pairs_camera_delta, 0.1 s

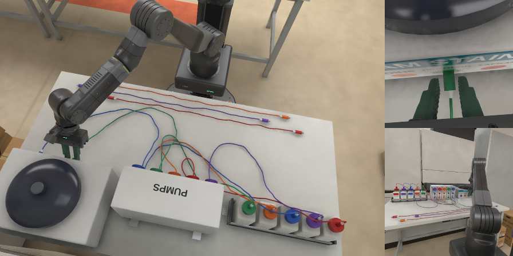R -427 106 947, -14 82 55, -98 -19 4, 24. Base. Camera 972, 6 -46 -89

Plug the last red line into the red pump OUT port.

position x=+6 y=-25 z=-8 rotation rx=+0.2 ry=-0.7 rz=-1.6
